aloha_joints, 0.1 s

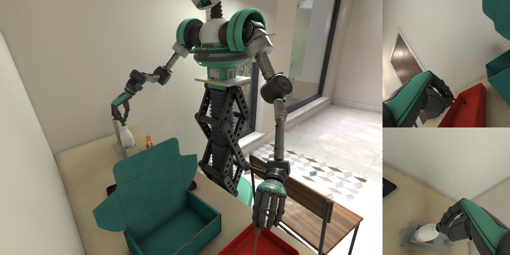R joints 36 22 -44 93 6 -82 56, 552 -119 207, 5 -3 -100, 97 -25 6, 3, tips 15 37 124, 22 54 125, 5 55 125, -13 50 122, -28 51 109. L joints 9 41 -11 38 38 35 13, 490 635 99, 73 31 -61, -57 -22 -79, 3, tips 16 -36 124, 22 -53 125, 5 -55 125, -12 -49 122, -27 -50 109. Torso joints 426. Base. Camera 847 852 571, -54 -73 -42, -78 62 -7
[0.160, 0.716, -0.188, 0.659, 0.659, 0.619, 0.222, 0.03, 0.016, -0.036, 0.124, 0.022, -0.053, 0.125, 0.005, -0.055, 0.125, -0.012, -0.049, 0.122, -0.027, -0.050, 0.109, 0.624, 0.387, -0.776, 1.630, 0.107, -1.432, 0.977, 0.03, 0.015, 0.037, 0.124, 0.022, 0.054, 0.125, 0.005, 0.055, 0.125, -0.013, 0.050, 0.122, -0.028, 0.051, 0.109, 0.426, 0.000, 0.000, 0.000]

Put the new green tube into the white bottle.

[0.202, 0.689, -0.226, 0.561, 0.631, 0.677, 0.253, 0.00, 0.016, -0.040, 0.123, 0.022, -0.051, 0.125, 0.005, -0.054, 0.125, -0.012, -0.049, 0.122, -0.027, -0.050, 0.109, 0.606, 0.383, -0.783, 1.604, 0.088, -1.394, 0.989, 0.00, 0.016, 0.040, 0.123, 0.021, 0.052, 0.124, 0.005, 0.054, 0.124, -0.013, 0.049, 0.122, -0.028, 0.052, 0.109, 0.426, 0.000, 0.000, 0.000]
